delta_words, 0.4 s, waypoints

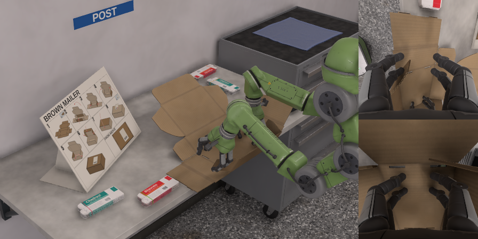R 275 1144 1787, 0 100 0, 72 0 -70, 49, tips 18 -33 147, 18 32 146, -18 32 146, -18 -33 147. L 109 1085 1559, -32 89 31, -64 -45 63, 60, tips 19 38 147, 18 -38 146, -18 -40 147, -18 38 147. Base. Camera 1161, 0 51 86, 100 0 0

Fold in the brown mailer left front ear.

R right 1 down 9 away 1 tipaway 0 close 2t500500500i500498500m500500501r500495502 L right 23 up 7 away 50 tipnear 11 tipright 12 open 1t500500500i500499500m500502500r500500500
